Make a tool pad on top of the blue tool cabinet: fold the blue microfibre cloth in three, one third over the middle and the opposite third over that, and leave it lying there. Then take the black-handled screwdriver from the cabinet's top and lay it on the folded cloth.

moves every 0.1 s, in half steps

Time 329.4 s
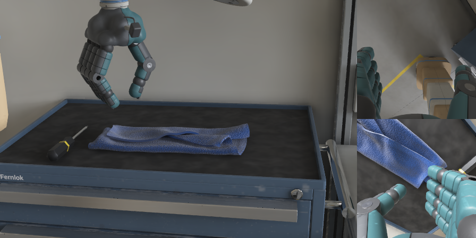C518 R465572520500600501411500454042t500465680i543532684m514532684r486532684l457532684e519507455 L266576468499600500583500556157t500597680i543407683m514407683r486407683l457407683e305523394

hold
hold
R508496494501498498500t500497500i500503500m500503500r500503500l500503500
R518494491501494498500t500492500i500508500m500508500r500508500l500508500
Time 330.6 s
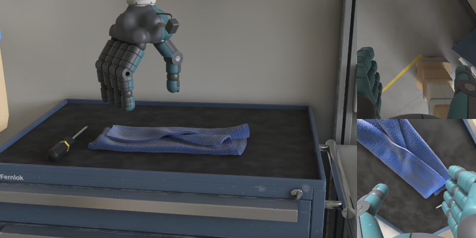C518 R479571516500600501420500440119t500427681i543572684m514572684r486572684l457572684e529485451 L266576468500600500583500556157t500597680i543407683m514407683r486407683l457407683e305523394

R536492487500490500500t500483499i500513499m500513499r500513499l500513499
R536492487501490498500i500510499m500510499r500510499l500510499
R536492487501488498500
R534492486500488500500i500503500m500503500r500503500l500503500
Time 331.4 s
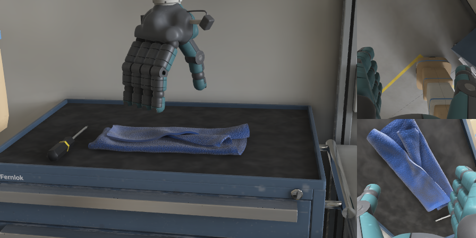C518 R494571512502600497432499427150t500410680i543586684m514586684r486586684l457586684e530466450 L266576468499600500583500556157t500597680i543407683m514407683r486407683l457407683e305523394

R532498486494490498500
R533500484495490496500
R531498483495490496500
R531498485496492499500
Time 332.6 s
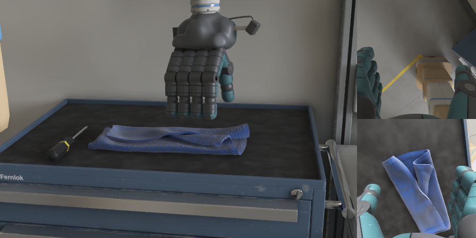C518 R514576507503599487450490414150t500410680i543586684m514586684r486586684l457586684e531465448 L266576468500600500583500556157t500597680i543407683m514407683r486407683l457407683e305523394

R528498486497492501500
R526500486499492502500
R521498488499492502500
R517496489
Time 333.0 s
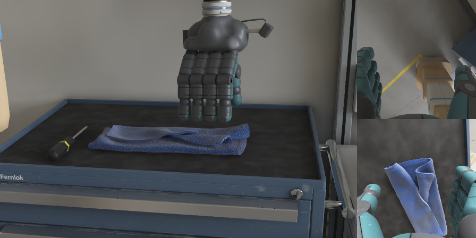C518 R519577506502599486455488411150t500410680i543586684m514586684r486586684l457586684e532465447 L266576468499600500583500556157t500597680i543407683m514407683r486407683l457407683e305523394

R510496491500498500500
R505494491
hold
hold
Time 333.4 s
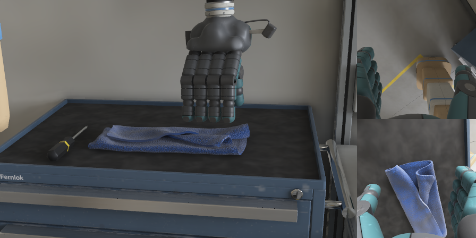C518 R520577506502599486456488411150t500410680i543586684m514586684r486586684l457586684e532465447 L266576468499600500583500556157t500597680i543407683m514407683r486407683l457407683e305523394

hold
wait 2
R499490491
hold
hold
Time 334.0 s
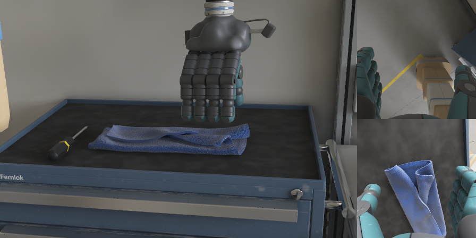C518 R519577505502599486456488411150t500410680i543586684m514586684r486586684l457586684e532463447 L266576468499600500583500556157t500597680i543407683m514407683r486407683l457407683e305523394

hold
R501508496508500501500
R500524500516498503500
R498530499518498504500
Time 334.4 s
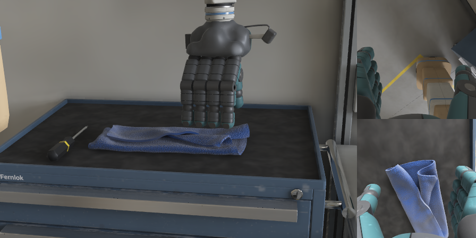C518 R519580506501600491456493410150t500410680i543586684m514586684r486586684l457586684e533464446 L266576468499600500583500556157t500597680i543407683m514407683r486407683l457407683e305523394

R498528499518498502500
R502526501512500502500
R504522501
R504516506502500501500
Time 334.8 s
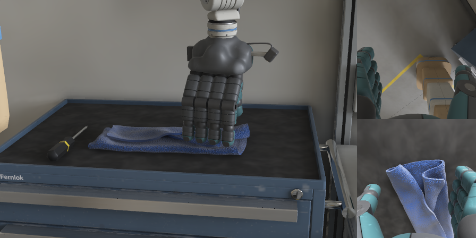C518 R519587508500600499457499410150t500410680i543586684m514586684r486586684l457586684e535472441 L266576468500600500583500556157t500597680i543407683m514407683r486407683l457407683e305523394

R505512510503500499500
R506504515
R509498518
R510496520
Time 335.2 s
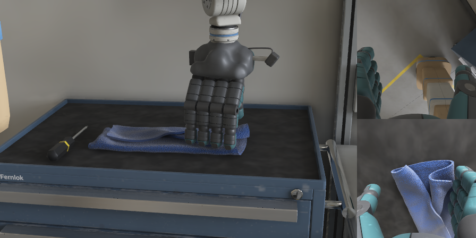C518 R521590512500600500457500410150t500410680i543586684m514586684r486586684l457586684e535481441 L266576468500600500583500556157t500597680i543407683m514407683r486407683l457407683e305523395

R508496520
R508496520
R510496520
R510496520
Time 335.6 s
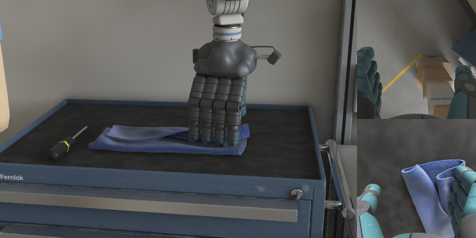C518 R523590517500600500457500410150t500410680i543586684m514586684r486586684l457586684e534487442 L266576468499600500583500556157t500597680i543407683m514407683r486407683l457407683e305523394

R509496518
R509496518
R507496515
R503496510
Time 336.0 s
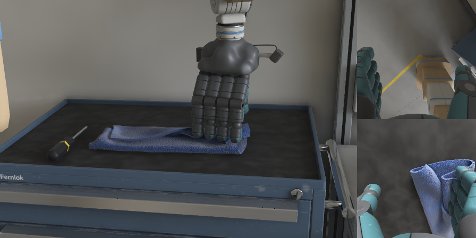C518 R525590522500600500457500410150t500410680i543586684m514586684r486586684l457586684e531492444 L266576468499600500583500556157t500597680i543407683m514407683r486407683l457407683e305523394

hold
hold
hold
hold
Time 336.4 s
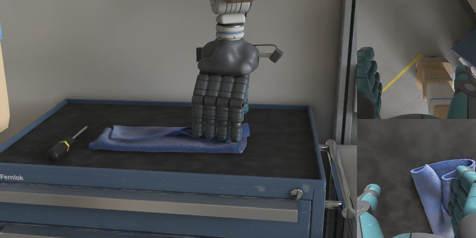C518 R525590523500600500457500410150t500410680i543586684m514586684r486586684l457586684e531493445 L266576468499600500583500556157t500597680i543407683m514407683r486407683l457407683e305523394

hold
R501496498
hold
hold
hold
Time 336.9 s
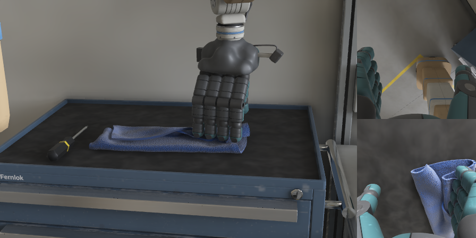C518 R525590523500600500457500410150t500410680i543586684m514586684r486586684l457586684e531493445 L266576468499600500583500556157t500597680i543407683m514407683r486407683l457407683e305523394

R501496503
R505496510500502500500
R506496513
R506498513
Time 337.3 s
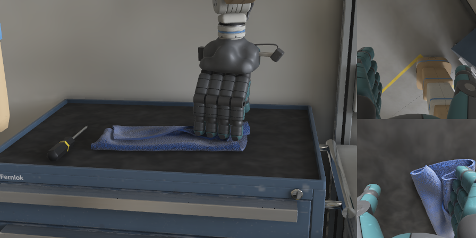C518 R526591526500600500456500410150t500410680i543587684m514587684r486587684l457587684e529496446 L266576468499600500583500556157t500597680i543407683m514407683r486407683l457407683e305523394

R504498512
R504496512
R507496511
R505496510
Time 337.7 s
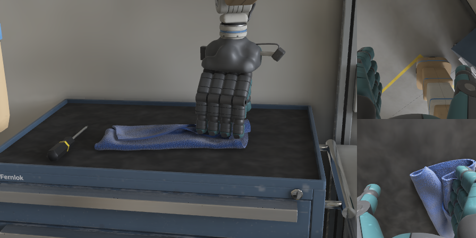C518 R527591530499600500456500410150t500410680i543587684m514587684r486587684l457587684e527499449 L266576468499600500583500556157t500597680i543407683m514407683r486407683l457407683e305523394

R502496505
hold
hold
hold
R504490501
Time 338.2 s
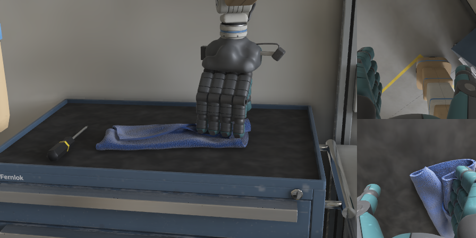C518 R527591530500600500456500410150t500410680i543587684m514587684r486587684l457587684e526500450 L266576468499600500583500556157t500597680i543407683m514407683r486407683l457407683e305523394

R508486507499500497500
R509482510
R509480510
R512472508
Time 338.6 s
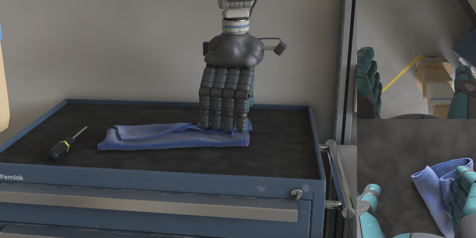C518 R529588533500600499456499410150t500410680i543587684m514587684r486587684l457587684e524500453 L266577468499600500583500556157t500597680i543407683m514407683r486407683l457407683e305523394

R513466505
R508458496
R503454486
R498456474
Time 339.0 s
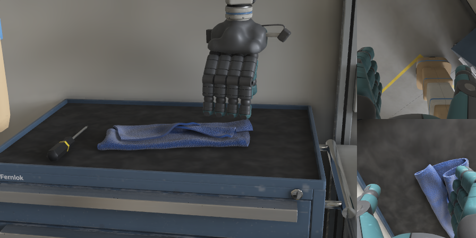C518 R531582534501600499456500410150t500410680i543587684m514587684r486587684l457587684e526493452 L266576468499600500583500556157t500597680i543407683m514407683r486407683l457407683e304523394

R493462464502500501500
R489474452
R487484447
R488488449
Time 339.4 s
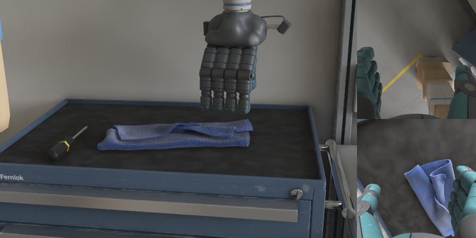C518 R530576526501600500456500410150t500410680i543587684m514587684r486587684l457587684e532478447 L266576468500600500583500556157t500597680i543407683m514407683r486407683l457407683e304523394

R490490456
R495492473
R498492487
L501496496
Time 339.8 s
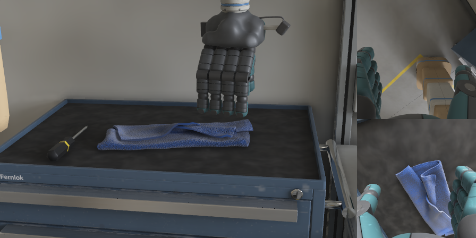C518 R528576519501600500456500410150t500410680i543587684m514587684r486587684l457587684e533468446 L266577468500600500583500556157t500597680i543407683m514407683r486407683l457407683e305523395

hold
hold
hold
R499492491
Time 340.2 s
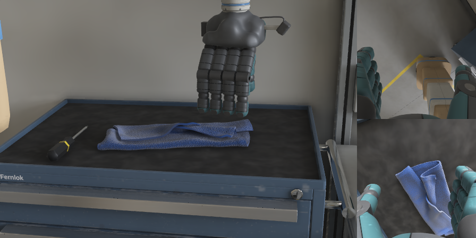C518 R528576519500600500456500410150t500410680i543587684m514587684r486587684l457587684e533468446 L266576468499600500583500556157t500597680i543407683m514407683r486407683l457407683e305523394

hold
R501492492
hold
hold
hold
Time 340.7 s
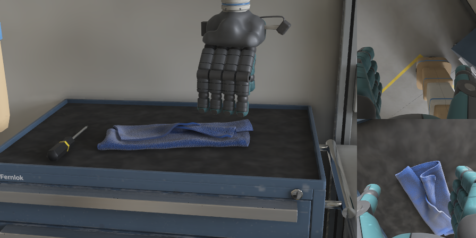C518 R528576519501600500456500410150t500410680i543587684m514587684r486587684l457587684e532468446 L266576468499600500583500556157t500597680i543407683m514407683r486407683l457407683e305523394

R500492494500508500500t500506500i500495500m500495500r500495500l500495500
R499492496500518500500t500512500i500489500m500489500r500489500l500489500
R501492496502524501500t500512500i500488500m500488500r500488500l500488500
R503490497502528501500t500512500i500489500m500489500r500489500l500489500
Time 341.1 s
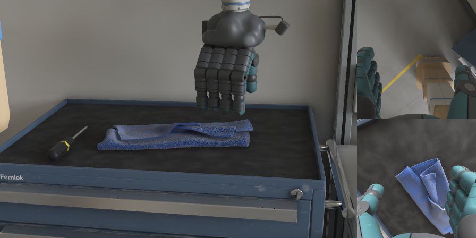C518 R528575520500600500446500416133t500419681i543577684m514577684r486577684l457577684e533468446 L266576468499600500583500556157t500597680i543407683m514407683r486407683l457407683e305523394

R505490498500536500500t500512500i500489500m500489500r500489500l500489500
R503490497500542500500t500512500i500489500m500489500r500489500l500489500
R503490497502544501500t500512500i500489500m500489500r500489500l500489500
R504490499502544501500t500512500i500489500m500489500r500489500l500489500
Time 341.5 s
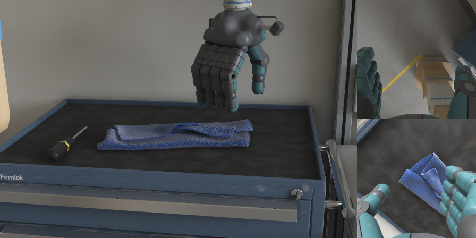C518 R529575520500600499423500436108t500431681i543565684m514565684r486565684l457565684e532468446 L266576468499600500583500556157t500597680i543407683m514407683r486407683l457407683e305523394

R504490499502544501500t500512500i500489500m500489500r500489500l500489500
R503490499500544500500t500512500i500489500m500489500r500489500l500489500
R503490497500544500500t500512500i500489500m500489500r500489500l500489500
R503492497502544501500t500512500i500488500m500488500r500488500l500488500
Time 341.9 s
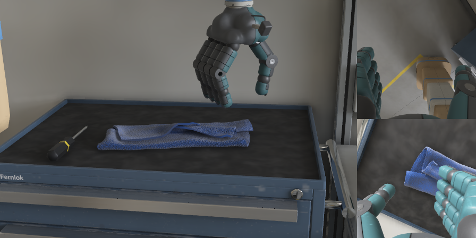C518 R529574522500600499407500462086t500441681i543554684m514554684r486554684l457554684e532470447 L266576468499600500583500556157t500597680i543407683m514407683r486407683l457407683e305523394

R504494499502544501500t500512500i500488500m500488500r500488500l500488500
R504494499502546501500t500511500i500495500m500495500r500495500l500495500
R503496499500546500500t500505500i500495500m500495500r500495500l500495500
R505496498500544500500t500505500
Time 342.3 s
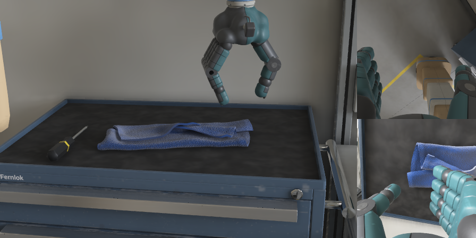C518 R531574523500600499400500501063t500454681i543543684m514543684r486543684l457543684e532472447 L266576468499600500583500556157t500597680i543407683m514407683r486407683l457407683e305523394

R503496499502544501500t500506499i500496499m500496499r500496499l500496499
R503498497503544499500t500502500i500499500m500499500r500499500l500499500
R505500498500546500500t500501500
R504500499500546500500
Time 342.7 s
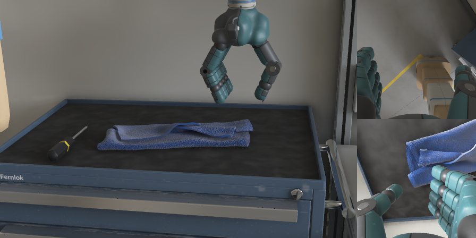C518 R532575524500600500407500536058t500456680i543540684m514540684r486540684l457540684e532475447 L266576468499600500583500556157t500597680i543407683m514407683r486407683l457407683e305523394

R502502501502544501500
R503504499502544501500
R504504499502544501500
R504504499501544498500
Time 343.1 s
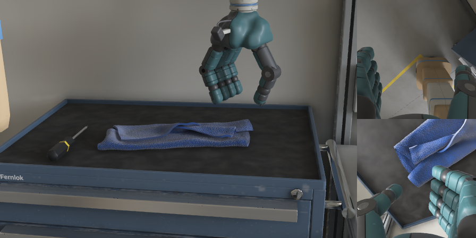C518 R532577525499600500424500565058t500456680i543541684m514541684r486541684l457541684e532479447 L266576468499600500583500556157t500597680i543407683m514407683r486407683l457407683e305523394

R503504499500546500500
R504506499502546501500
R503506499502544501500
R503506499502544501500
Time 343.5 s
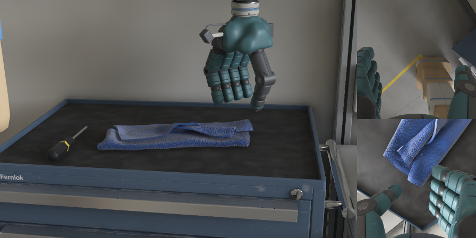C518 R533579526499600500451500587058t500456680i543541684m514541684r486541684l457541684e532484447 L266576468499600500583500556157t500597680i543407683m514407683r486407683l457407683e305523394

R504506499503542499500
R503506499500540500500
R503504499500534500500
R503502499502528501500
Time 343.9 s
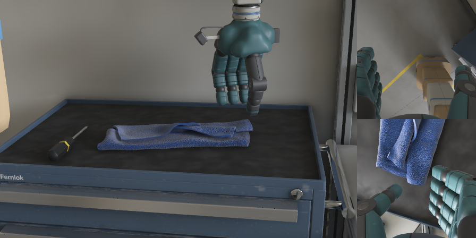C518 R534581527500600500480500598058t500456680i543541684m514541684r486541684l457541684e531488448 L266576468499600500583500556157t500597680i543407683m514407683r486407683l457407683e304523394

R501500496503522499500
R501498496501516498500
R499496496500508500500
R499496496
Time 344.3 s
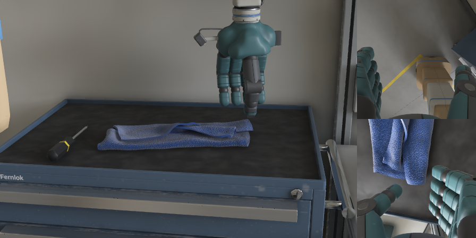C518 R534582528500600500493500600058t500456680i543541684m514541684r486541684l457541684e530489448 L266576468499600500583500556157t500597680i543407683m514407683r486407683l457407683e304523394

hold
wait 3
R499494496
R499494497
hold
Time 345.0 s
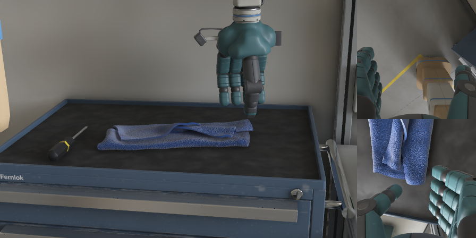C518 R534582528500600500493500600058t500456680i543541684m514541684r486541684l457541684e530489448 L266576468499600500583500556157t500597680i543407683m514407683r486407683l457407683e304523394

R499496496
hold
hold
R494506492504502499500
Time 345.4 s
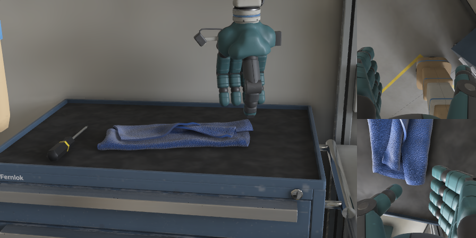C518 R534583528500600500493500600058t500456680i543541684m514541684r486541684l457541684e530489448 L266576468499600500583500556157t500597680i543407683m514407683r486407683l457407683e304523394

R489518488506502500500
R489524488506500500500
R491522490506500500500
R493520491
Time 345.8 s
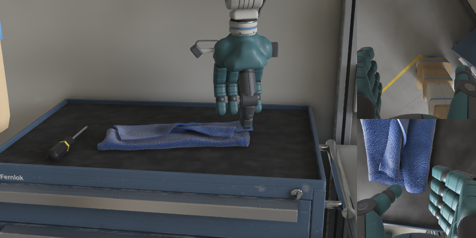C518 R532589527500600505493495600058t500456680i543541684m514541684r486541684l457541684e531491445 L266576468499600500583500556157t500597680i543407683m514407683r486407683l457407683e304523394

R496516492
R498514495502500501500
R498510495
R499502496
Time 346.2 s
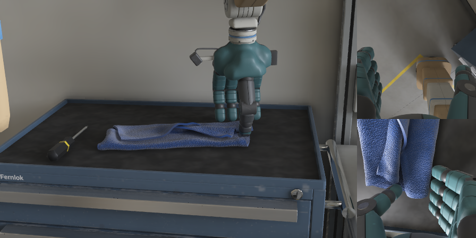C518 R532593526499600505494495600058t500456680i543541684m514541684r486541684l457541684e531495445 L266576468499600500583500556157t500597680i543407683m514407683r486407683l457407683e304523394

R499498496
hold
hold
R501494498t500503500i500497500m500497500r500497500l500497500
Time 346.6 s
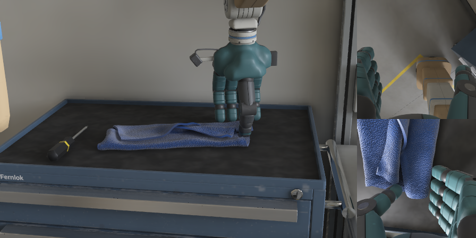C518 R532593526499600505493495600058t500456680i543540684m514540684r486540684l457540684e531495444 L266576468499600500583500556157t500597680i543407683m514407683r486407683l457407683e305523394

R500494500t500505500i500494500m500494500r500494500l500494500
R499496502t500505500
R500496500t500505500i500494500m500494500r500494500l500494500
R500494500t500505500i500494500m500494500r500494500l500494500
